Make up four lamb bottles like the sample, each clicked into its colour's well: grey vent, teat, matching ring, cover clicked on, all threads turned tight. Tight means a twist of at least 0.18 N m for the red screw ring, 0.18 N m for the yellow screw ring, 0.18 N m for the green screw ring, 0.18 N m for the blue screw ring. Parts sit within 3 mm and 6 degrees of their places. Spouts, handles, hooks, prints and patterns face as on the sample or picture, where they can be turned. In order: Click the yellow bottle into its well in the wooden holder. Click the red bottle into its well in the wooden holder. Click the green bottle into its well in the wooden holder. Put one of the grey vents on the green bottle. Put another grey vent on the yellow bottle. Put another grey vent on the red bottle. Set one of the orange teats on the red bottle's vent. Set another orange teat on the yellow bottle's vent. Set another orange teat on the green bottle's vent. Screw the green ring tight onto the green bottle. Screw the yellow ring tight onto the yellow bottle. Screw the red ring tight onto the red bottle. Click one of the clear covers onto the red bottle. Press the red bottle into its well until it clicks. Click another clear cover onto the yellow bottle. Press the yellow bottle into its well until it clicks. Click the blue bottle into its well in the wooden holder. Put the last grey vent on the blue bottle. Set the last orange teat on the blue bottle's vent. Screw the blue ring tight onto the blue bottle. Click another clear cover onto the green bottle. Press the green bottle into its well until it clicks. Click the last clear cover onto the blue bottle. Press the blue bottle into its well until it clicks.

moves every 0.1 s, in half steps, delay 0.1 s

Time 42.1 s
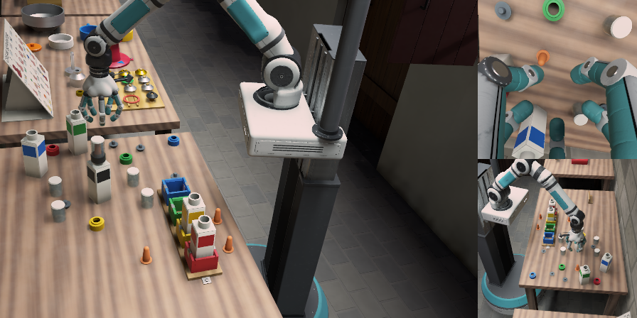C534 R409720624500600499467500406056t500464647i534489647m521529647r478529646l465489647e492595615

R411500579502494502500
R417500572500494502500
R434504559500496502500
R453510543500498502500
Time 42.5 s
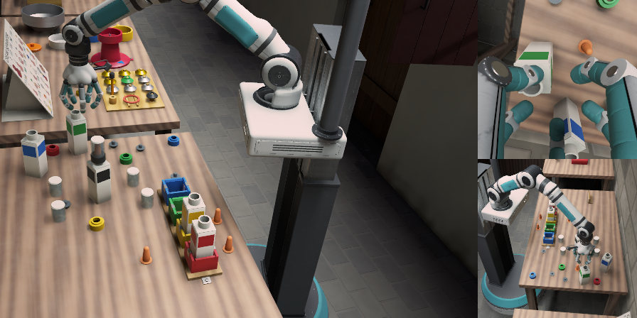C534 R392721638500600500471500404056t500464647i534489647m521529647r478529646l465489647e481609622

R474516524500498502500
R491520509
R500514500
hold
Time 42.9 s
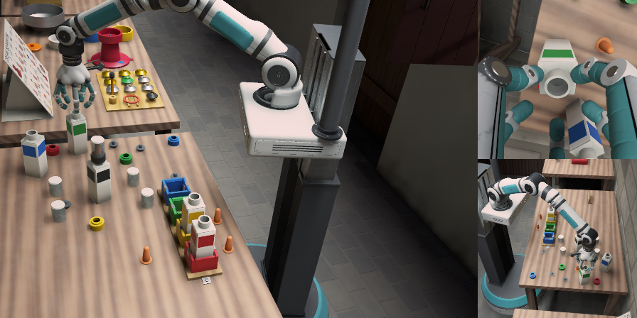C534 R389725640500600500472500404056t500464647i534489647m521529647r478529646l465489647e478614623

R502498500
hold
R502500500500498500500t500502500i499501500m499498500r501499500l502501500
R502506500t500505500i495502500m497496500r503496500l505502500
R500514500t500505500m497496500l505502500
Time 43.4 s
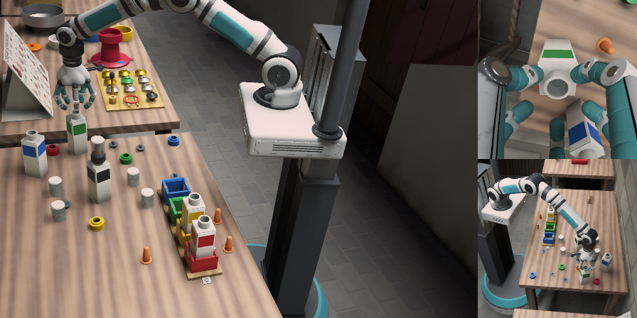C534 R389725640500600500472500404053t500466647i533489647m520528647r479528646l467490647e478615623

R500526500t500505500i495501500m497496500r503496500l506501500
R502536498t500505500i495501500m497496500r503496500l506501500
R502530500t500505500i495502500m497496500r503496500l506501500
R502518500t500505500i495502500m497496500r503496500l506502500
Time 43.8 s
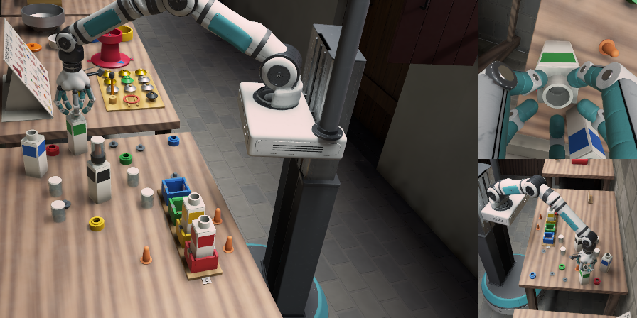C534 R389732640500600500472500404041t500472647i527491647m517523647r483523647l474491647e476618624

R502508500t500505500i495502500m497495500r503496500l506502500
Rt500505500i495502500m497495500r503496500l506502500
Rt500505500i495502500m497495500r503496500l506502500
Rt500501500i499500500m496495500r503496500l501501499
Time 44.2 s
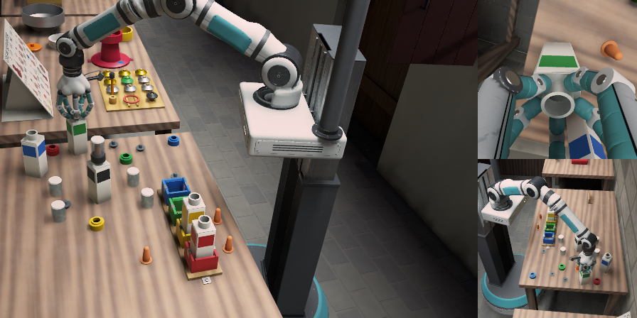C534 R389733640500600500472500404032t500477647i523493647m514519647r485520647l478493648e476619624

Rt500504498i494502497m496495497r504496497l507503496
Rt500513493i481506490m488485489r511486490l519506489
Rt500522487i471509481m483476480r517477482l530510480
Rt500524485i469510478m481474477r518475479l532511477
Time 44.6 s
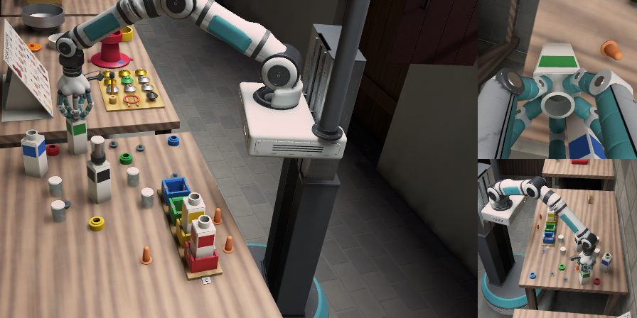C534 R389733640500600500472500404027t500478646i521494646m513517646r487517646l480493647e476619624

Rm481474479r518476481
R504496500t500522487l531510478
hold
Ri469508479
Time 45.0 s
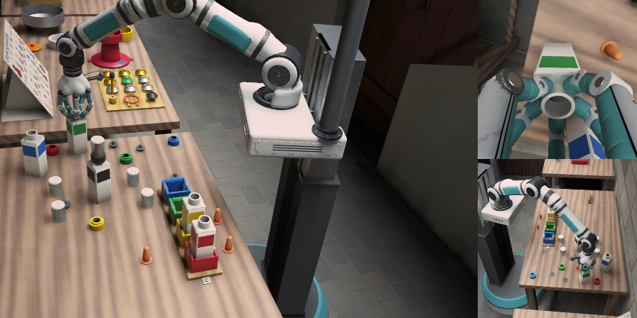C534 R389733640500600500472500404027t500479646i521494646m513517646r486517645l481493646e476619624

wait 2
R502486502
R502470500500502500500
R508444495500504500500
R517428489500506500500
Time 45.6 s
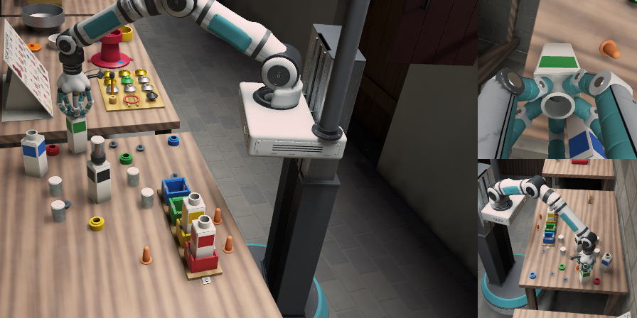C534 R389729639500600500471500404027t500479646i521494646m513517646r486517645l481493646e478615623

R538428473500506500500
R561444454500506500500
R580464438500506500500
R591482427500508500500
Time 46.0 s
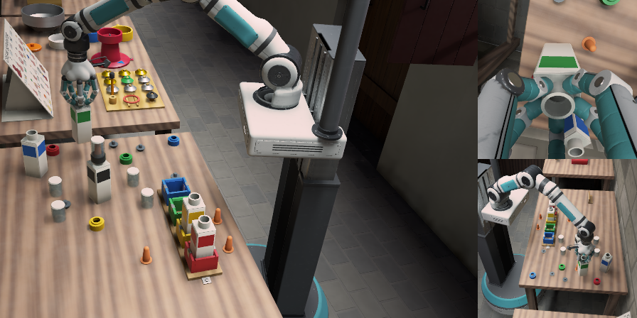C534 R399715632499600500467500406027t500479646i521494646m513517646r486517645l481493646e489599618

R597492423500508498500i469508479r519477481
R597492423500506498500
R597492425500506498500
R597492425500506500500
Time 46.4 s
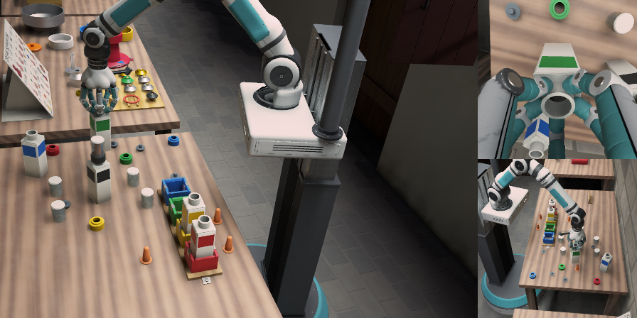C534 R420714615499600500462500408027t500479646i521494646m513517646r487517645l481493646e502586610

R597492425498506500500
R597492425498508498500
R597492425500508498500
R597492425500506498500
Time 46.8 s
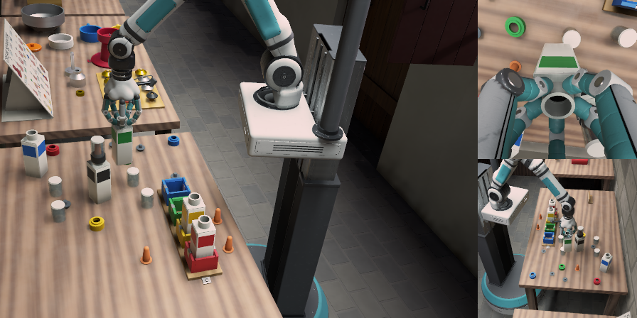C534 R441712598499600501457500410027t500479646i521494646m513517646r487517645l481493646e516578604

R597492425498506498500
R597492425498506500500
R597492425498506500500
R597492425498506498500
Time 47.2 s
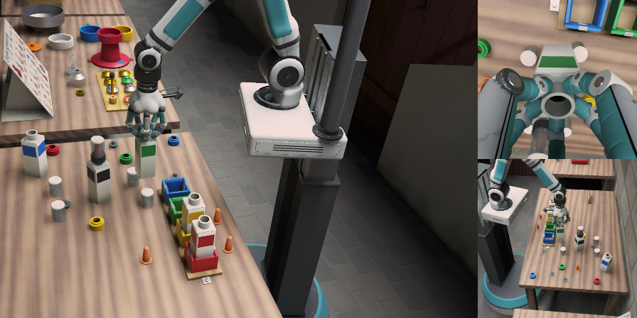C534 R465711579499600501452500412027t500479646i521494646m513517646r487517645l481493646e531573601

R595492427498508498500
R593494429500508498500i469507479r519478481l531509479
R582498436500506498500
R565506449498504498500
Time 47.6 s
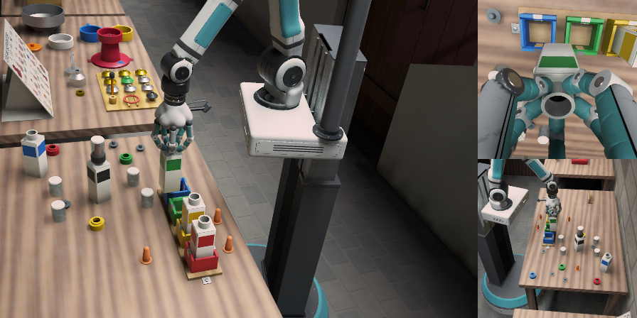C534 R485710563499600501447501415027t500479646i521493646m513517646r487517645l481493646e541571600

R540516469498504498500
R517520487
R504512496
hold
